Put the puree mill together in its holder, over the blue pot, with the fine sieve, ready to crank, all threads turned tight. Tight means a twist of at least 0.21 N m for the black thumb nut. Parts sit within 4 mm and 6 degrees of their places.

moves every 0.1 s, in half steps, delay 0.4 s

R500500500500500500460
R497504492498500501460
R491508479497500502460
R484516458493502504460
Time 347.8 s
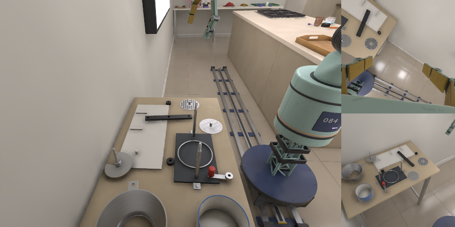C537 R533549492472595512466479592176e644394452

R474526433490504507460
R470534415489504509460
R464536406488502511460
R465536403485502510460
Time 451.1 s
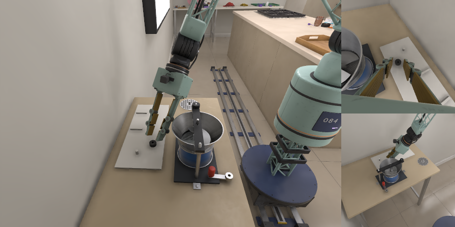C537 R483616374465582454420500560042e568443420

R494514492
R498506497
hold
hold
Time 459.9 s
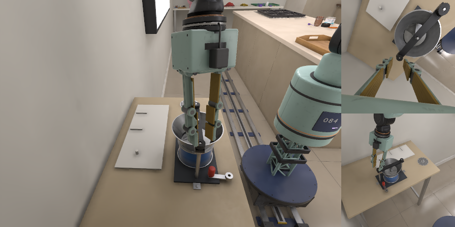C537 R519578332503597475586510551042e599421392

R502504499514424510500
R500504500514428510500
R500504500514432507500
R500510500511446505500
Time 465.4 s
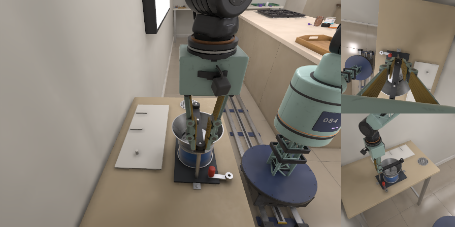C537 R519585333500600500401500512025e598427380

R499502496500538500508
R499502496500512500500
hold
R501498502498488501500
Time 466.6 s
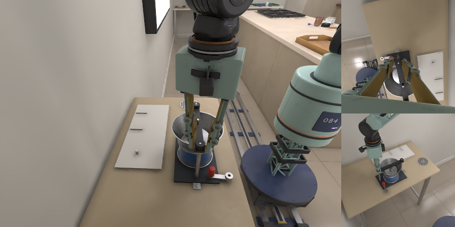C537 R519585333500600500403500523034e599427380

R500500500500420500500
R500500500500422500500
R500500500500422500500
R500500500500420500500
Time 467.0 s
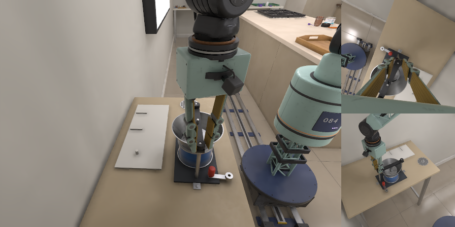C537 R519585333500600500405500469034e599427380

R500500500500420500500
R500500500502420499500
R500500500502422499500
R500500500500422500500
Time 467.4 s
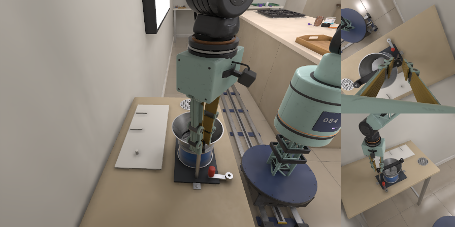C537 R519585333500600500447500415034e599427380

R500498500500420500500
R500498500500420500500
R500502500500420500500
R501500502500422500500
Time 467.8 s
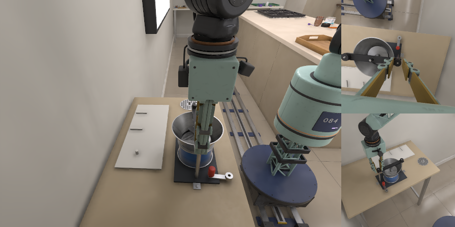C537 R519585332500600500498500400034e598427380

R500500500500422500500
R500500500500420500500
R500500500500420500500
R500500500500420500500
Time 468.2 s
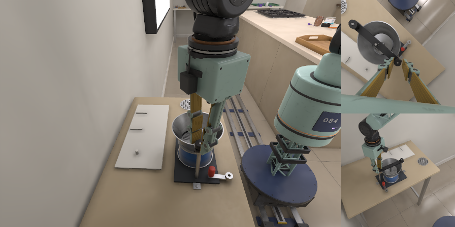C537 R519585333500600500557500418034e599427380

R500500500500420500500
R500500500500422500500
R500500500500422500500
R500500500500420500500
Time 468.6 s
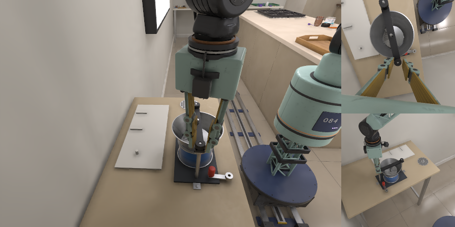C537 R519585333500600500594500466034e599427380

R500500500500420500500
R500500500500422500500
R500500500500420500500
R500500500500420500500
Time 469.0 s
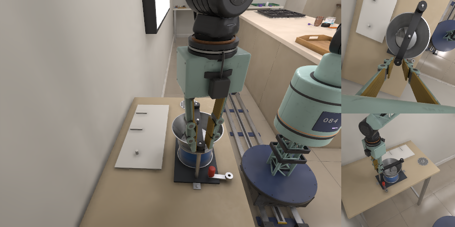C537 R519585333500600500594500535034e599427380

R500498500500422500500
R500498500500422500500
R500500500500420500500
R500502500500420500500
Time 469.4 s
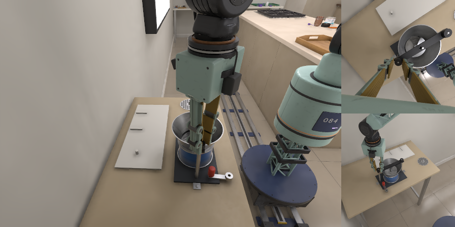C537 R519585333500600500562500578034e599427380

R500500500500420500500
R500500500500436500500
R500500500500470500500
R500500500500494500500
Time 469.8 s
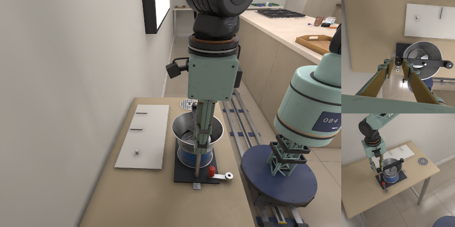C537 R519585333500600500505500600034e599427380

hold
R500500500500500500480
hold
hold
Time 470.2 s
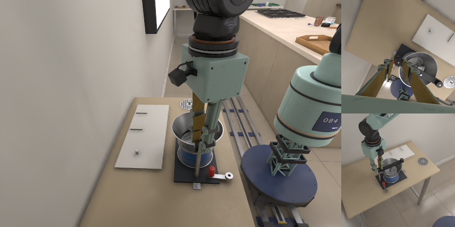C537 R519585333500600500468500595034e599427380

hold
hold
hold
hold
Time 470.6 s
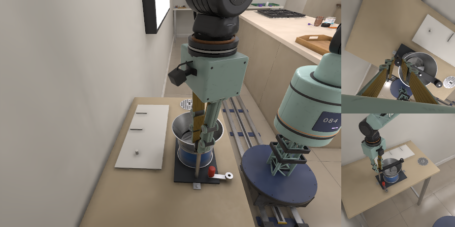C537 R519585333500600500468500595026e599427380

hold
R501500497500536500500
R501500497500570500500
R501500497500580500500
R501500497500580500500
R501500497500580500500
R501500497500582500500
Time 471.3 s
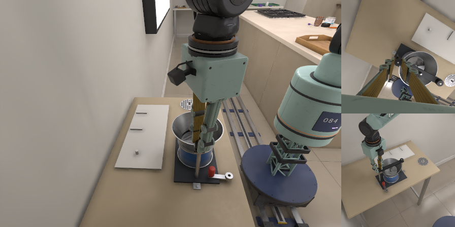C537 R519585333500600500487500599026e599427380

R501500497500582500500
R501500497500582500500
R501500497500580500500
R501500497500580500500
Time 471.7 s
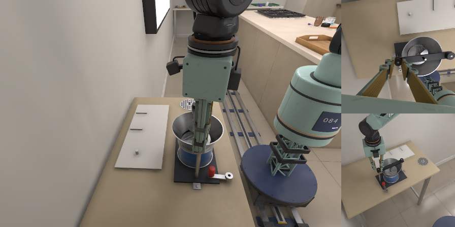C537 R519585333500600500539500592026e599427380

R501500497500582500500
R501500497500582500500
R502500499500580500500
R502500499498580501500
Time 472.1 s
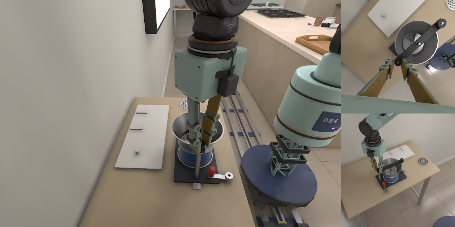C537 R519585333500600500585500552026e598427380

R502500499498582501500
R502500499500582500500
R502500499500582500500
R502500499500582500500
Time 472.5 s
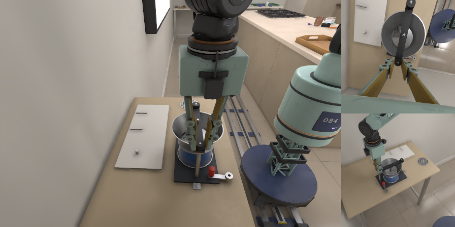C537 R519585333500600501600500493026e598427380

R502500499500580500500
R502500499500580500500
R502500499500582500500
R502500499500582500500
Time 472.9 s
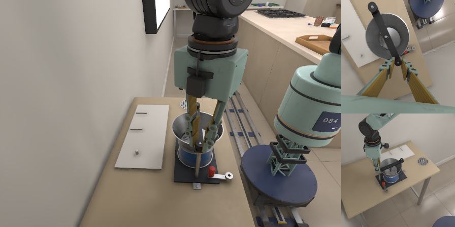C537 R519585333500600500572500430026e598427380

R502500499500582500500
R501500497500580500500
R501500497500580500500
R501500497500582500500
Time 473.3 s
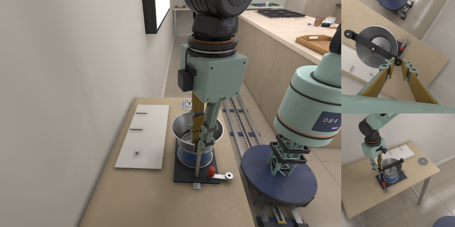C537 R519585333500600500518500402026e598427380

R501500497500582500500
R501500497500580500500
R501500497500580500500
R501500497500582500500
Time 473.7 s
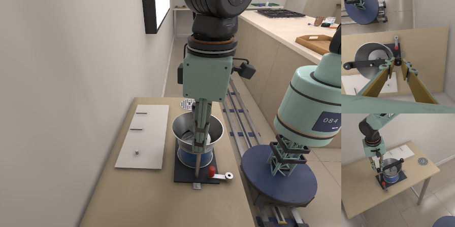C537 R519585333500600500457500410026e598427380

R501500497500582500500
R501500497500582500500
R501500497498580501500
R501500497498580501500
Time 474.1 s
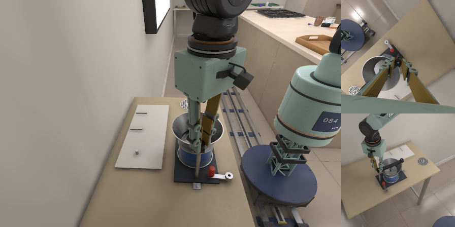C537 R519585333500600500413500451026e598427380

R501500497498582501500
R501500497498582501500
R501500497498580501500
R501500497500570500510
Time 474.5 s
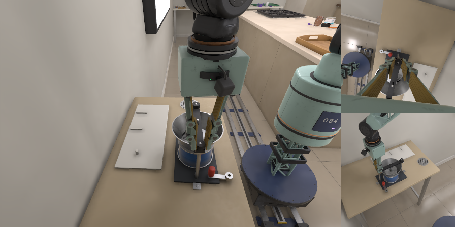C537 R519585333500600501401500511026e598427380

R501500497500540500507
hold
hold
R500500500500490500500
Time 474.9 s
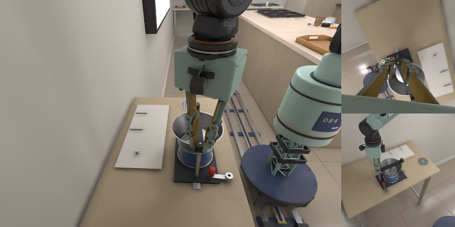C537 R519585333500600500425500566026e598427380

R500500500500460500500
R500500500500432500500
R500500500500420500500
R500500500500420500500
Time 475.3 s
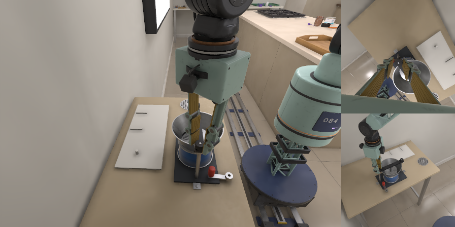C537 R519585333500600500432500574036e598427380

R500500500500420500500
R500500500500422500500
R500500500500422500500
R500500500500420500500
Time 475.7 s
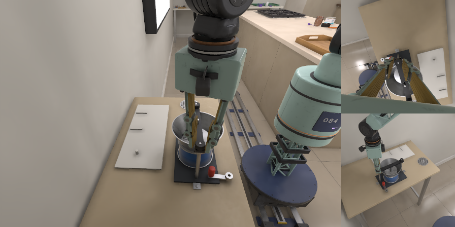C537 R519585333500600500405500530033e599427380

R500500500500420500500
R500500500500420500500
R500500500500420500500
R500500500500422500500
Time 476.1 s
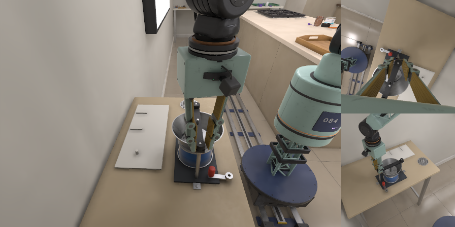C537 R519585333500600500403500477033e599427380

R500500500502422499500
R500500500502420499500
R499500498500420500500
R498500501500420500500
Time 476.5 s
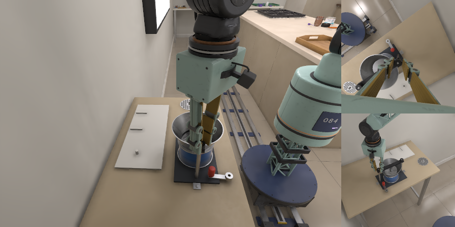C537 R519585333500600500441500419033e599427380

R500500500500422500500
R500500500500422500500
R500500500500420500500
R500500500500420500500
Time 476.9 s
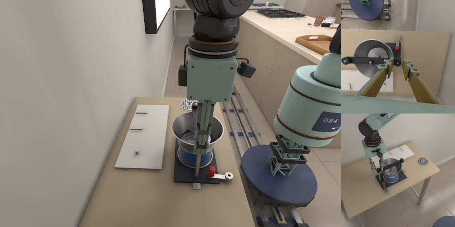C537 R519585332500600500491500400033e599427380

R500500500500422500500
R500500500500420500500
R500500500500420500500
R500500500500422500500
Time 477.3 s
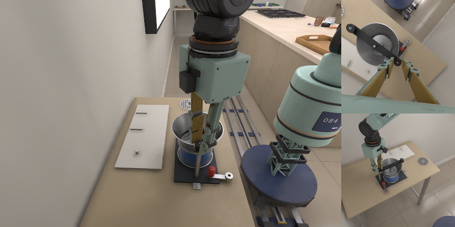C537 R519585333500600500557500418033e599427380

R500500500500420500500
R500500500500420500500
R500500500502422499500
R500500500500422500500
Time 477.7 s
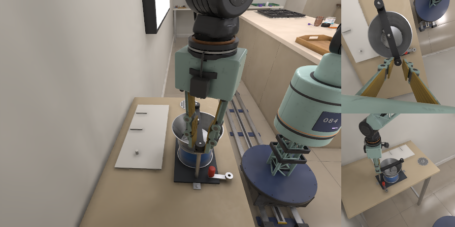C537 R519585333500600500594500466033e599427380

R500500500500420500500
R500500500500420500500
R499500498500420500500
R500500500500420500500
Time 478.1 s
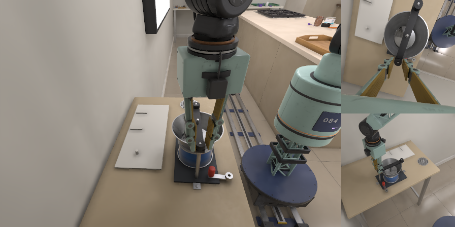C537 R519585333500600500596500527033e598427380

R501500502500420500500
R500500500500422500500
R500500500500422500500
R500500500500420500500
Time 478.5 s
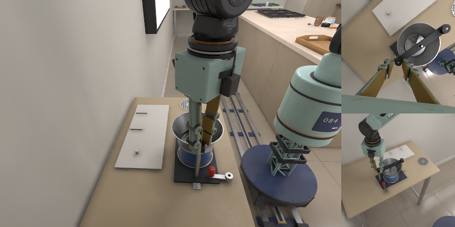C537 R519585333500600500568500573033e598427380

R500500500500420500500
R500500500500436500500
R500500500500470500500
R500500500500494500500
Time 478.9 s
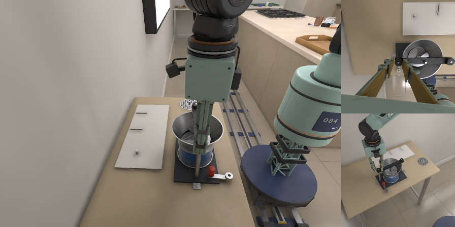C537 R519585333500600500513500599033e598427380

hold
R500500500500500500480
hold
hold
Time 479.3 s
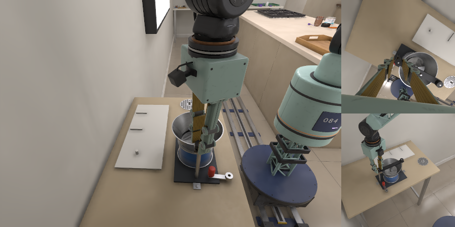C537 R519585333500600500469500595033e598427380

hold
hold
hold
hold
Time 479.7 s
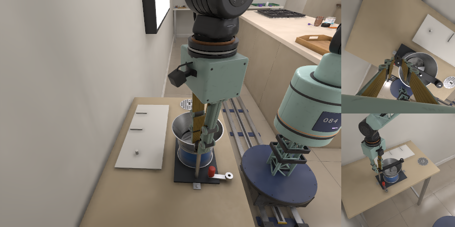C537 R519585333500600501468499595027e598427380

hold
R501500497500536500500
R501500497500570500500
R501500497498580501500
R501500497498580501500
R501500497500580500500
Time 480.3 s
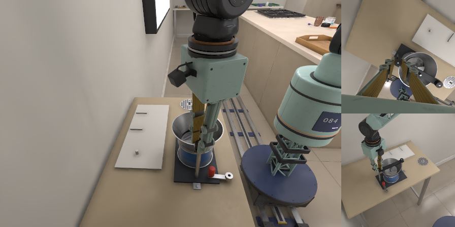C537 R519585333500600501479499598026e598427380

R501500497499582498500
R501500497498582501500
R501500497498580501500
R501500497498580501500
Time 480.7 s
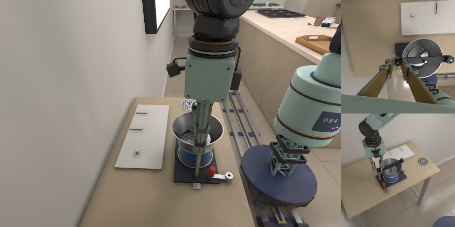C537 R519585333500600501532500595026e599427380

R501500497497582499500
R501500497497582499500
R501500497498580501500
R501500497500580500500
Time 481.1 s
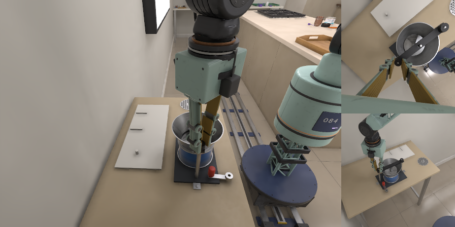C537 R519585333500600501581500559026e598427380

R501500497500582500500
R501500497498582501500
R501500497498580501500
R501500497498580501500
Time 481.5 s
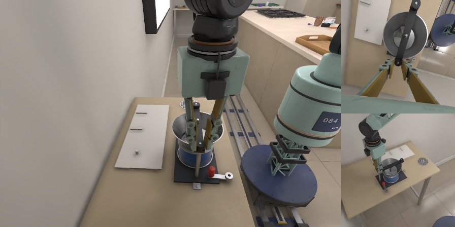C537 R519585333500600501600500493026e598427380

R501500497500582500500
R501500497500582500500
R501500497498580501500
R501500497498580501500
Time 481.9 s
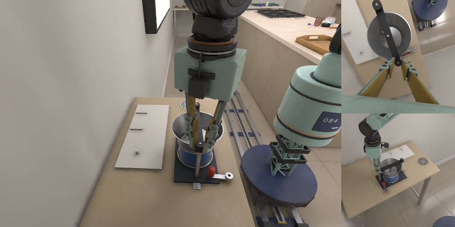C537 R519585333500600500582500443026e598427380

R501500497500582500500
R501500497500582500500
R501500497500582500500
R501500497500580500500
